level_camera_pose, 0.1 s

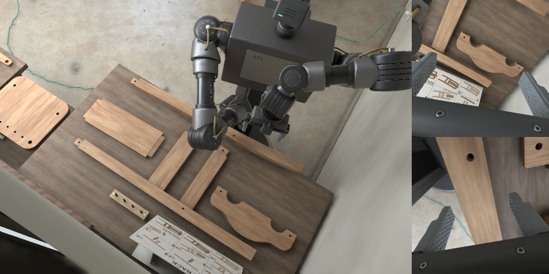R 200 1483 724, 0 100 0, -50 0 -86, 74. L 266 1031 487, 0 100 0, 96 0 -27, 110. Base. Camera 1551, 7 91 41, 100 -7 0
R550871431500600500450500414074 L567758372500600500596500473110 B500500500

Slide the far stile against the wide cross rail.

R549878433500600500450500413074 L566758372
